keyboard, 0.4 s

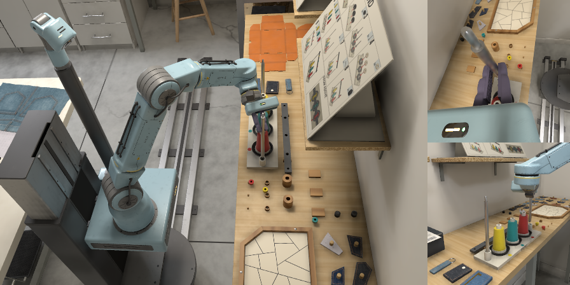R 54 969 850, 22 46 -86, -97 0 -25, 11. Base. Camera 1169, -8 77 64, 100 10 0

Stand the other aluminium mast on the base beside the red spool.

> a1 f11 x11
